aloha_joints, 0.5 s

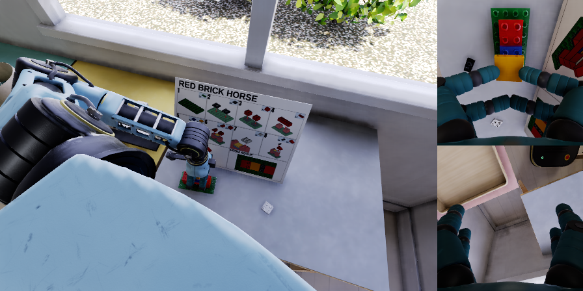R joints 55 128 -40 127 -61 93 99, 259 -440 449, 0 0 -100, 0 100 0, 112, tips 19 -66 131, 19 66 131, -19 66 131, -19 -66 131. L joints 18 72 -66 130 -137 70 92, 263 252 87, 1 0 -100, 87 49 1, 19, tips 19 17 109, 19 -19 111, -19 -6 104, -19 6 104. Torso joints 824. Base. Head 40 60. Camera 102 42 728, 38 32 -87, 64 -77 0
[0.311, 1.259, -1.157, 2.277, -2.393, 1.213, 1.604, 0.17, 0.019, 0.017, 0.109, 0.019, -0.019, 0.111, -0.019, -0.006, 0.104, -0.019, 0.006, 0.104, 0.957, 2.240, -0.699, 2.218, -1.060, 1.623, 1.726, 1.00, 0.019, -0.066, 0.131, 0.019, 0.066, 0.131, -0.019, 0.066, 0.131, -0.019, -0.066, 0.131, 0.824, 0.000, 0.000, 0.000, 0.698, 1.048]

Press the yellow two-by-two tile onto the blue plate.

[0.321, 1.231, -1.152, 2.204, -2.311, 1.201, 1.551, 0.04, 0.019, 0.008, 0.104, 0.019, -0.001, 0.097, -0.019, -0.004, 0.101, -0.019, 0.004, 0.102, 0.956, 2.240, -0.698, 2.218, -1.061, 1.624, 1.726, 1.00, 0.019, -0.066, 0.131, 0.019, 0.066, 0.131, -0.019, 0.066, 0.131, -0.019, -0.066, 0.131, 0.824, 0.000, 0.000, 0.000, 0.697, 1.048]
